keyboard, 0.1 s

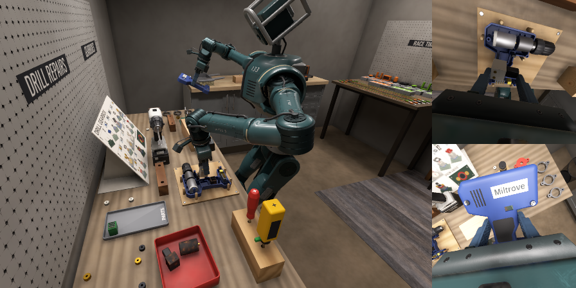R -117 292 1206, -41 91 -1, -1 0 100, 57. L -30 474 658, 10 98 19, -28 -16 95, 54. Base. Camera 592, 1 50 87, 100 -3 0

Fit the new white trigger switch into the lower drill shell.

R> x10 L> f4 w6 x10
